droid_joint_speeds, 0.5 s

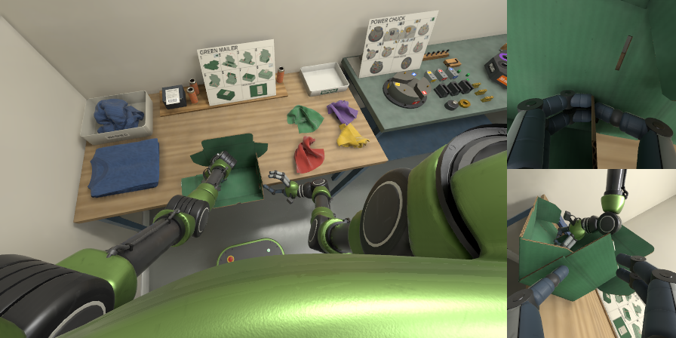R joints 32 0 51 59 -85 -107, 415 -157 901, 51 84 17, 24 -33 91, 68, tips 0 -42 144, 12 43 145, -12 43 145. L joints -26 24 37 -37 -84 -43, 509 96 797, 9 3 -100, -13 99 2, 0, tips 0 9 123, 12 -6 124, -12 -4 126. Torso joints 803. Base. Camera 86 -14 1787, 41 -9 -91, -21 -98 0

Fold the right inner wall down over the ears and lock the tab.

[-0.23, -0.01, 0.33, -0.61, -0.22, 0.73, 0.43, 0.000, -0.003, 0.000, 0.000, 0.000, 0.000, 0.000, 0.000, 0.000, 0.00, 0.00, 0.00, 0.00, 0.00, 0.00, 1.00, 0.000, 0.000, 0.000, 0.000, 0.000, 0.000, 0.000, 0.000, 0.000, 0.000, 0.000, 0.000, 0.000]
